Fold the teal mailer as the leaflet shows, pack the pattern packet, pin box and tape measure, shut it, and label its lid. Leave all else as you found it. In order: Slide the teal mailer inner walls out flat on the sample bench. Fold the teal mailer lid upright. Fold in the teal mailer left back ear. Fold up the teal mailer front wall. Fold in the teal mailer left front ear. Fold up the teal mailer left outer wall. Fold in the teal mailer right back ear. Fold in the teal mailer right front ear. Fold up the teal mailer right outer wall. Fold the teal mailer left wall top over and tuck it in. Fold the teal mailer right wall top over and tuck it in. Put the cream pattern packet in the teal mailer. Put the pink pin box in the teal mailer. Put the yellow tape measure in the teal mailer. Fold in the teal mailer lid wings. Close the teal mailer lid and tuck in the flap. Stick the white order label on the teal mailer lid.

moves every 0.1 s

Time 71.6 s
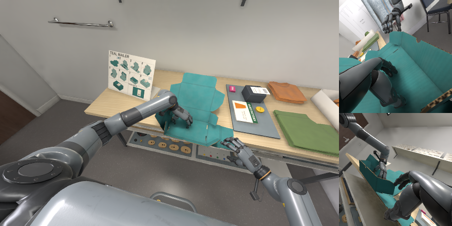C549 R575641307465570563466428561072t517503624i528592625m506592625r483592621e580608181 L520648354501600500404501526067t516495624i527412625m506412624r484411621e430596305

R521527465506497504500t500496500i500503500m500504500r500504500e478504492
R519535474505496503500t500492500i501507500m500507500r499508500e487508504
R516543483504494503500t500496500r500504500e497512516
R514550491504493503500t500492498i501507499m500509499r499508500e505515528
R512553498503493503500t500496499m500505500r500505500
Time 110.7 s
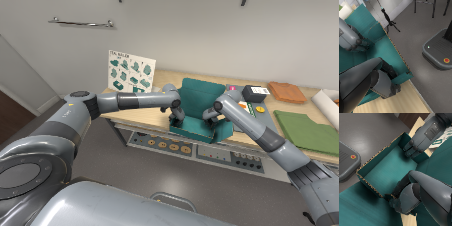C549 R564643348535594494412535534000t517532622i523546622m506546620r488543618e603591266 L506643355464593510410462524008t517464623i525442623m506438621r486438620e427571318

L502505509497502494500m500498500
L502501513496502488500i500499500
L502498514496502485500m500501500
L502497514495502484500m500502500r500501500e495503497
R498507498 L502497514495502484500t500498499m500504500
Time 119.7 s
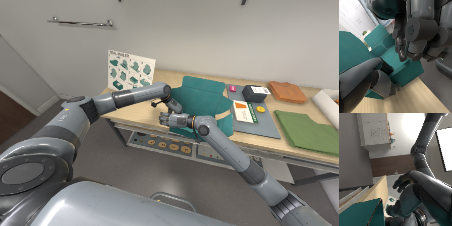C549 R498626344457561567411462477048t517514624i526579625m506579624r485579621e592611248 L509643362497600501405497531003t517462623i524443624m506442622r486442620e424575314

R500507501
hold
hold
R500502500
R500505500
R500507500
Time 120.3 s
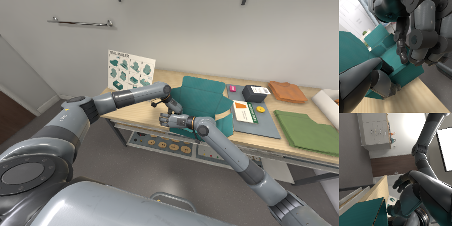C549 R498627344457560567411462476047t515515623i526579625m506579624r485579621e591611248 L509643362497600501405497531003t516462623i524443624m506442622r486442620e424575315

R500509500500500500500t502499500
R500509501t504497500
R500509501t506496501
R499510500t507494501
R499511500t508493502
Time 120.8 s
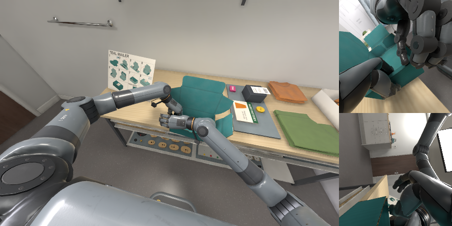C549 R498629344457560568410463476044t512519622i526579625m506579624r485579621e591611248 L509643363497600501405497531003t516462623i524443624m506442622r486442620e424575315

R500512500t509492502
R500512500t511491502
Rt512489501
Rt513488501
Rt514487501
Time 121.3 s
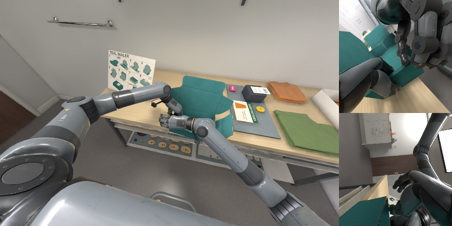C549 R498629345457559569410463476043t512519623i526579625m506579624r485579621e591611248 L509643363497600501405497531004t516462623i524443624m506442622r486442621e424575315

Rt515486501
Rt516486501
R500513501t517485501 Lt503481493i499513495m500503499r500504499
Rt517485501 Lt500501500i500501500m500501500r500501500
Rt517484501 Li500499500m500499500r500499500
Lt500501500i500499500m500498500r500498500
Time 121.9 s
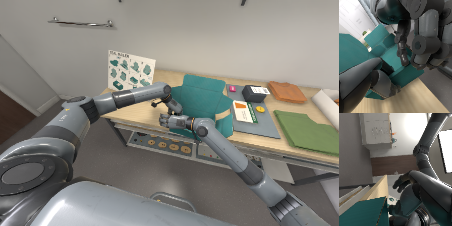C549 R498629345457559569410463475045t514518623i526579625m506579624r485579621e591611248 L509643363497600501405497531007t516465623i524442625m506441623r486441621e424575315

Rt516484501 Lt500501500i500498500m500497500r500497500
R501515500t516483501 Lt500501500i500497500m500497500r500497500
Lt501502499i500497499
Lm500501499
R501515501t516483500 Lt500503500i500498500m500501501r500499500
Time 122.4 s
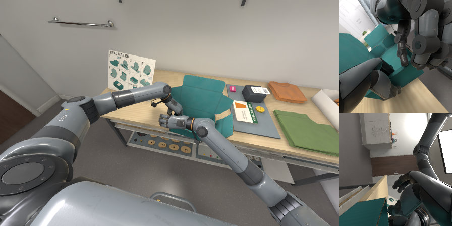C549 R498628345457558569410464475046t513516623i526579625m506579624r485579621e591611248 L509643363497600501405496531012t516467622i525438624m506438622r486438621e424575315

Lt500503501m500500502r500499500
Lm500499502r500499500
Rt516483500 Lm500499501
Rt516483500 Lm500499500
Rt516482500 Lm500499500
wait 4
L500502504
Rt516482499
L501502503
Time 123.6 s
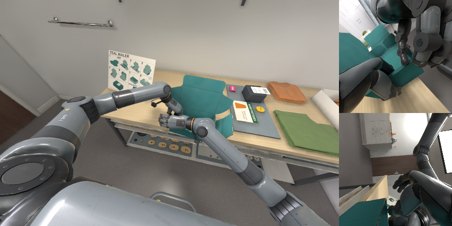C549 R498628345457558569410464475047t513515624i526579625m506579624r485579621e591611248 L509643363497600501405496531017t516470623i525437624m506437624r486437621e424575315

hold
Rt516482500
Rt516482500
L500499502
Rt516483500 L500497502t501497500i500502500m500502500r500503500
Rt516484500 L501497502t501495500i500504500m500505500r500505500
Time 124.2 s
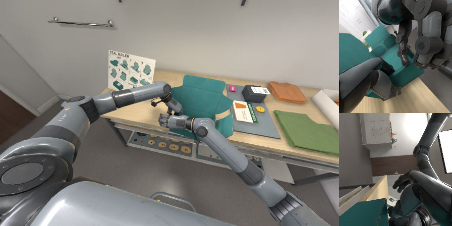C549 R498628345457559569410464475048t513515623i526579625m506579624r485579621e591611248 L509642363497600501405496531014t517469623i525438625m506438624r486438621e424574315

Li500504500
Rt516485500 Lt500496500i500505500m500505500
Lt500496500i500505500m500499500r500499500
Rt516485500 Lt499500500i500501500m500501500r500501500
Rt516486500 Lt501485494i499508496m500505497r500503499
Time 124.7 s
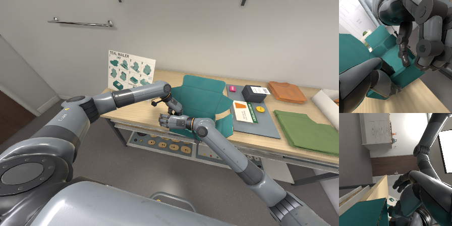C549 R498628345457559569410464475047t513515623i526579625m506579624r485579621e591611248 L509641363497600501405497531008t517465624i525441625m506440625r486440621e424574316

Lt504471486i499517492m500511495r500505498
R502512500 Lt506461478i498523488m500513493r501507497
R503496497t516487500 L500501502t506463479m500512494
R506479494495501501500t516484500i500503500m500503500r500503500 Lm500513494r500506498
R519471490491503502500
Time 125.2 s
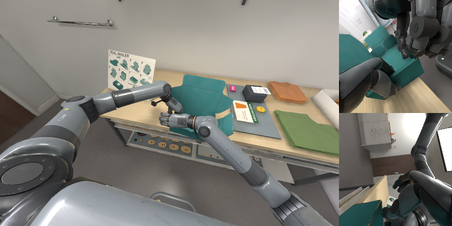C549 R500623342458562566410462478061t528503623i527580625m506580624r484581621e593610247 L509641363497600501405497531003t516462622i524443624m506442624r486442621e424574314

R532469488489506502500t495499501i501506500m500506500r499506500
R542475485486507501500t490505501
R547479485484508501500t490503501i501506500m500507500r499507500e523488480
R550481485482509502500t494501500i500505500
R550481486482509502500
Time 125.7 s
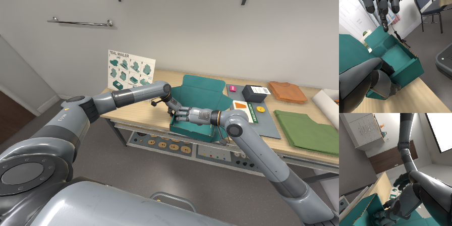C549 R521612335464576554410457500067t518504624i527588625m506588624r484588621e605605238 L509641363497600501405497531003t516462622i524443624m506442624r486442621e424574315

R551483486483508501500t499496500i500505500m500505500r500505500
R552486487484507501500t500498500i500502500m500502500r500502500
R553489489485507501500t500495500i500505500m500505500r500505500
R553491490485507501500t500498500i500502500m500502500r500502500
R555495490485507501500t500496500i500504500m500505500r500504500
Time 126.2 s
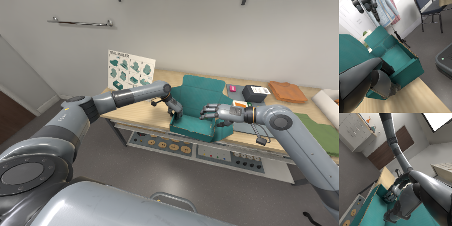C549 R552604327468589534413459527078t517499624i528594625m506594624r483594621e616595227 L509641363497600501405497531003t516462622i524443624m506442624r486442621e424574315

R556497491486507501500t500498500m500502500
R555499492488506501500t500496500i500504500m500504500r500504500
R554502493489504502500t500498500i500502500m500502500r500502500
R552509493492501505500t500499500m500501500
R550517493496499508500t500503500i500497500m500497500r500497500
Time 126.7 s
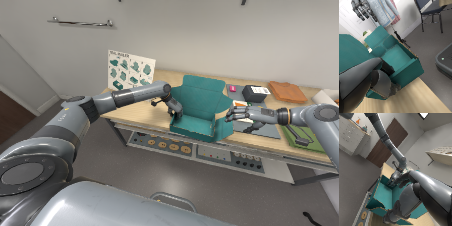C549 R581606322465591520418460540085t517496624i528597625m506597625r483597621e619589220 L509641363497600501405497531003t516462622i524443624m506442624r486442621e424574315

R547525493501495512500t500505501m500498500
R543531494505493514500t500515501i499492501m500496500r500496500
R534535496506493513500t500503500i500497500m500497500r500497500
R523537498505495510500t500510500i500493500m500496500
R508538501503497506500t500495499i500501499m500499500
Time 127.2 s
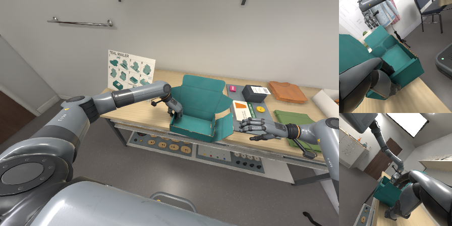C549 R597621320445581522425441529069t517505624i528590625m506593625r483593621e614597224 L509641363497600501405497531003t516462622i524443624m506442624r486442621e423574315

R495535503501499503500t500494499i500504500m500502500r500502500 Lt508464479i498523489m500512494
R483523505500499502500
R476508508501500503500i500502500m500501500r500501500
R471497509502500503500t500496500i500503500m500503500r500503500
R470493509502500504500t500497500i500502500m500502500r500502500
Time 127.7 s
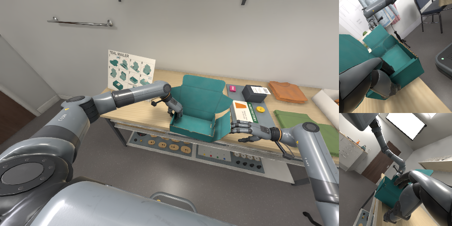C549 R586630323439576523429435526080t517498623i528595625m506595625r483595621e609603226 L509641363497600501405497531003t517462622i524443624m506442624r486442621e424574315

R470493512501500504500t500496500i500504500m500504500r500504500e494505504
R471495516501500503500t500498500i500502500r500502500e494505508
R475497518501500503500t500498500i500502500m500503500r500502500e493505512
R479500517i500502500
R488500511501500501500
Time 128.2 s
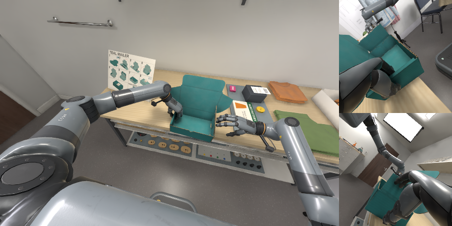C549 R573629332435572523432431525087t516495623i528599625m506599625r483598621e605606231 L509642363497600501405497531003t517462622i524443624m506442624r486442621e424574315

hold
R500500500
hold
R499501502i500500499m500499500
R490505510500498500500i500499499
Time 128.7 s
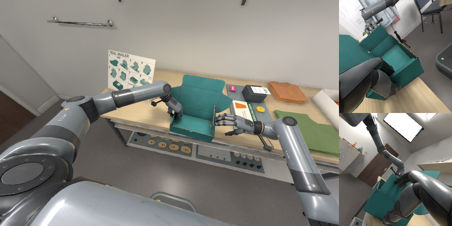C549 R572629333435572524432431525087t516495623i528599625m506599625r483598621e604606233 L509641363497600501405497531003t517462622i524443624m506442624r486442621e424574315

R482510517499497499500t500503500i500498500m500497500r500498500
R478512518499497497500t500505501i500498501m500499500r500497500
R479512514499498495500t501513501i499493501m500497500r501493500
R482512509498499493500t501526500i499485501m500493500
R486512505497500490500t501530499i499483501m500491500
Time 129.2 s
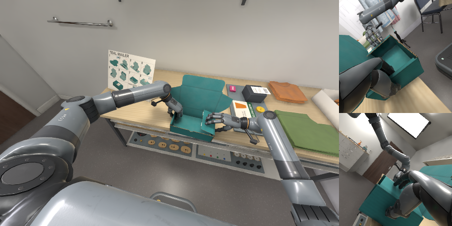C549 R562634339438576520427435523067t517509624i528591625m506594624r483592621e601607241 L509642363497600501405497531003t517462622i524443624m506442624r486442621e424574315

R491512503496501487500t502536492i498477498m500486499r500495500
R493512502495500484500t502525495i499483499m500491500r500495500
R493512502495500484500t502523494i499482497m500487499r501492500 Lm500510495
R494511502495500485500t501513497i499490498m500492499
R495513501495500486500t500502500i500499500m500501500r500501500
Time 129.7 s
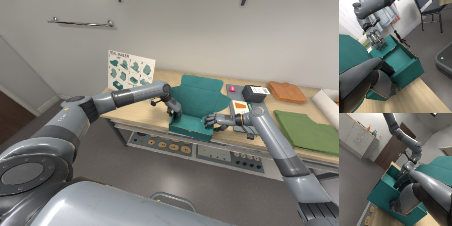C549 R562640340465593512411463528029t517529621i526573624m506575623r484583621e605603244 L508642364496600501405496531003t517464623i524444624m506444624r487444620e424574315

R496513501496500487500t500491502m500500501r500498500
R497512501496500489500t500490502m500499501r501492500e505493505
R501507500496500490500t500494501m500498501r500497500
R503503499497500490500t500499500m500501500r500495500
R503502498497500490500t501516497i499490498m500496499r501492500
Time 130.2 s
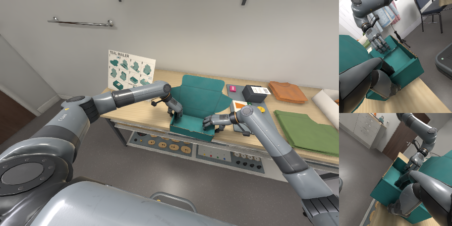C549 R562643340484599505406483530041t517519623i526576625m506577624r485578621e607599246 L509642363497600501405497531003t517463622i524444624m506443624r487444620e424574315

R502501499497501489500t503532491i499481496m500491498
R502500500496501489500t504540484i498475493m500488497
R500498502496501489500t504532486
R499498503497501489500t504532486i498477493m500490498r500496500
R499499502497501489500t505532485r501494500
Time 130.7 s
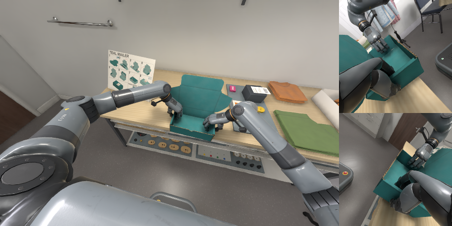C549 R563643340504600499405504532018t516532622i525566624m506568623r485570621e608596250 L509642363497600501405497531003t517463622i524444624m506443624r487444620e424574315

R500499501496501488500t505534484i498477493m500490498r501494500
R501500501496501488500t506536482i498478492m500490497r501493498
R501500501496501488500m500491498r501493498
Rt506537481i498480493m500491499
R498499501t506531483m500493499r500496499
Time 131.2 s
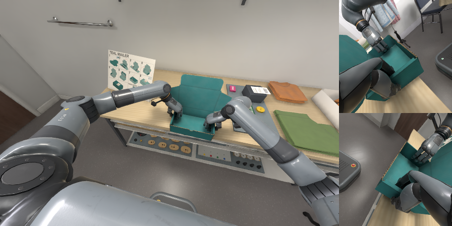C549 R565643340520598493408522533004t516539621i525558622m506561622r486562620e607593255 L508642363497600501405497531003t518463622i524444624m506444624r487444620e424574315

R499499500502500506500t506532483i499483494m500492498
R500498500504500512500r500496499
R501498500506499515500
R501498500506500516500
R501498500506500516500
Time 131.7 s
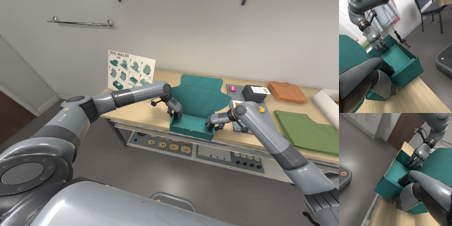C549 R565643340498600501406498534003t516539621i525558623m506560623r486562621e609596249 L508642363497600501405496531003t518463622i524444624m506444624r487444620e424574315

R501498500506500516500
R500498500506500516500i499482492m500491495r500495498
R500499500506500516500
R500499501506500516500
R500498501506500514500t506529484r500494498
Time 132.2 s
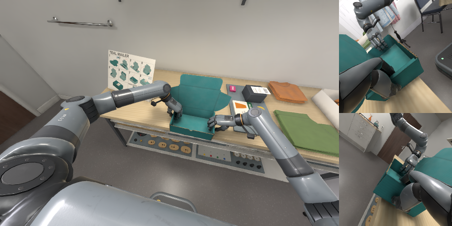C549 R565643340471595510410470532003t516541620i525559624m506561624r486563621e607600243 L508642363497600501405496531003t518463623i524444624m506444624r487444620e423574315

R498498501502500503500
R496499502497500491500
R495499503495501485500t506528485m500489494r500493497 Lt506462479m500509496
R494500502494501483500
R494500502494500482500
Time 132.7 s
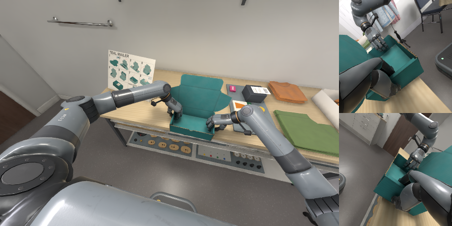C549 R565643340492600502406492533003t516540621i525559624m506560623r486562620e608598246 L508642363497600501405496531003t517463623i524444624m506444624r487444620e424574315

R495501502495500482500
R496502502495500483500
R496502502495501484500t507531484i499484493r500496499
R496502502495501484500
R497503501495500484500
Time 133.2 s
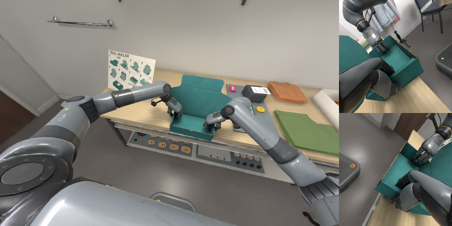C549 R564644340522597493408523533004t517538622i524557623m506559622r486560620e608594255 L508642363497600501405496531003t517463622i524444624m506443624r487444620e424574315

R497505501494500484500t507533482r500498500
R498506501494501485500
R499506500496501490500i499487495m500492496
hold
hold
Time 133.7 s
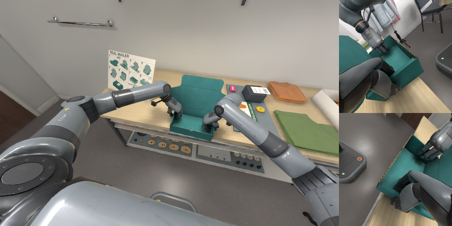C549 R564645341536593488413538531006t517536622i524557623m506560621r486560620e605592262 L508642363496600501405496531003t517463622i524444624m506443624r487444620e424574315

Rt504527488i499490497m500493498
Rt501509497i500497499m500498499r500499500
R501505500t500499500i500501500m500501500r500501500
R501504502499500499500
R502502503501500503500
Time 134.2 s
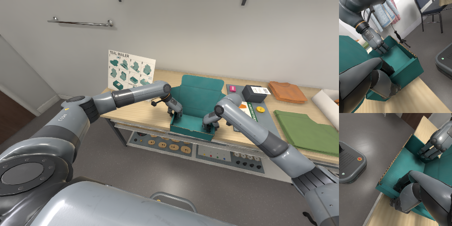C549 R564645341535593488412537531010t517533623i525558623m506561621r486560620e605592261 L509642363497600501405497531003t517463622i524444624m506443624r487444620e424574315

R504500505503500508500i500499500
R504497507504499512500t500498501i501506502m500505504r500503501
R504496508504499513500t500500501i500505502m500506504r500500501
R504495508504499514500t500505499i500501500m500504502
R504496507504499514500t500498500i500501500m500499500r500502500
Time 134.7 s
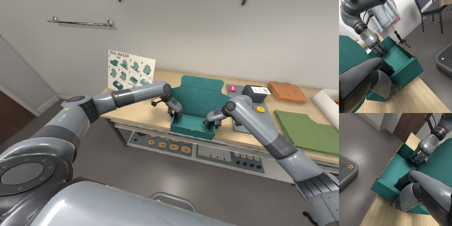C549 R565644344516599494407517531015t517532623i525563624m506566624r486561621e606593258 L509641363497600501405497531003t517463622i524443624m506443624r487444620e424574315

R504497507505499513500m500498500
R502498505503499508500r500502500
Li498524488r500502499
hold
Rt500502500i500499500m500498500r500498500
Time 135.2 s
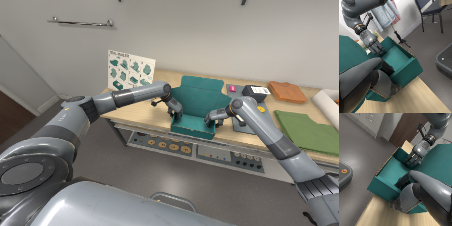C549 R566643346503600499405504531017t517530623i525563624m506564624r486563621e606594256 L509642363497600501405497531003t517463622i524443624m506443624r487444620e424574315

Rt500505500i500496500m500496500r500496500
Rm500496500r500496500
Rt500499500i500496500m500496500r500496500
Ri500496500m500496500r500496500
Rt500499500i500496500m500496500r500496500
